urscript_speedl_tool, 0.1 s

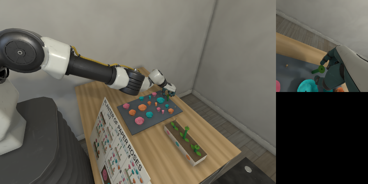R 191 639 722, 0 100 0, 98 0 18, 19, tips 15 23 124, 15 71 125, 6 43 74, -10 40 66, -21 39 59. Base. Camera 697, -3 63 77, 100 5 0

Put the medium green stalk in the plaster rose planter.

speedl(in_tool([-0.001, 0.001, 0.006, 0.00, 0.00, 0.00]), a=5)
rq_move(204)
set_thumb([0.000, 0.000, 0.000])
set_index([0.000, 0.000, 0.000])
set_middle([0.000, 0.000, 0.000])
set_ring([0.000, 0.000, 0.000])
set_little([0.000, 0.000, 0.000])
set_base([0.000, 0.000, 0.00])
